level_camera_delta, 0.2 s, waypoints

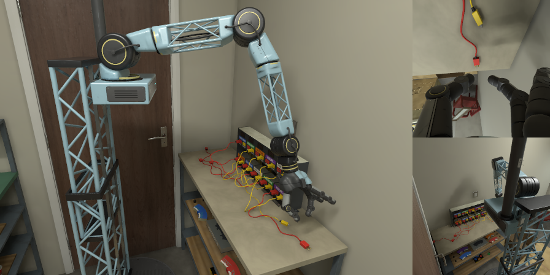R 384 607 828, 28 92 -26, 92 -19 34, 29, tips 0 -27 176, 30 119 162, 0 25 178, -30 125 157. Base. Camera 737, 1 34 94, 100 -2 0

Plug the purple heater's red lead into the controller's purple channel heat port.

R508528485491481510499t500500500i500506494m500500500r500500500 B500500500
